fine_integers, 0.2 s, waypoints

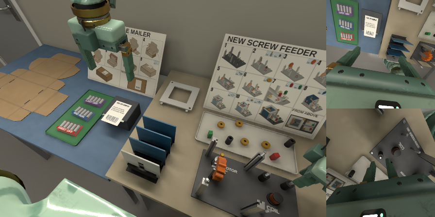R 397 -257 947, 0 0 -100, -87 49 0, 29. L 394 293 1134, 0 0 -100, 0 -100 0, 110. Base. Camera 132 31 1384, 59 26 -76, 39 -92 0
39675,-25703,94676,-15888,27070,19,2876,39372,29307,113390,31415,21,-13,11000,0,0,0

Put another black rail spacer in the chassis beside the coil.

39664,-25720,94663,-15889,27060,22,2876,39363,29300,113401,31418,16,6,11000,-164,-123,0
